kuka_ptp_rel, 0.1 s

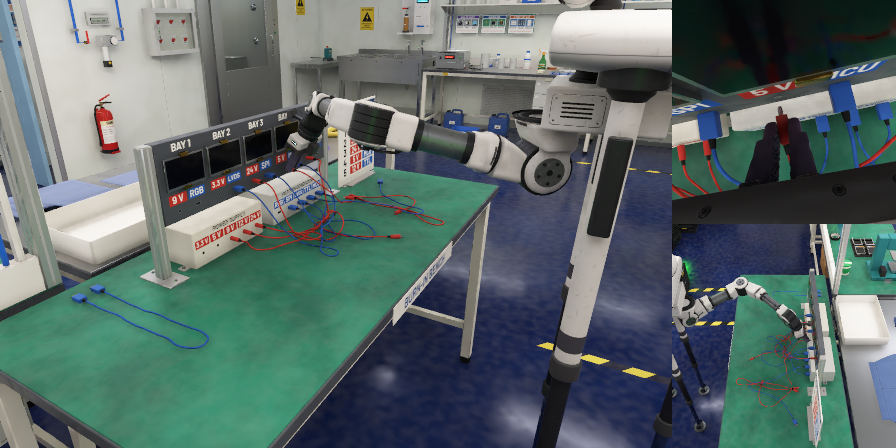R joints -30 104 97 80 -82 -66 -52, 933 -117 170, 50 -3 -86, -6 -100 0, 11. Torso joints 613. Base. Camera 165 1074 587, 42 -82 -39, -89 -46 -1

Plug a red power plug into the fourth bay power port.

PTP_REL {A1 0.32, A2 -0.19, A3 -0.03, A4 -0.80, A5 -0.04, A6 -0.02, A7 0.51}
GRIP(0.0)
